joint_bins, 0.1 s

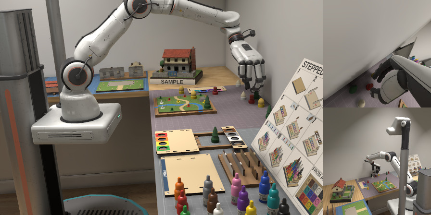R joints -23 41 68 -63 84 72, 755 156 72, -1 1 -100, 50 -87 -1, 29, tips 21 41 176, 34 91 178, 9 91 178, -14 57 94, -30 56 85. Torso joints 398. Base. Camera 542 -1332 464, -11 95 -30, 99 10 -5

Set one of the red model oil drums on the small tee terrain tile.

128 129 128 128 128 127 54 128 128 128 128 128 128 128 128 128 128 128 128 128 128 128 128 128 128 128
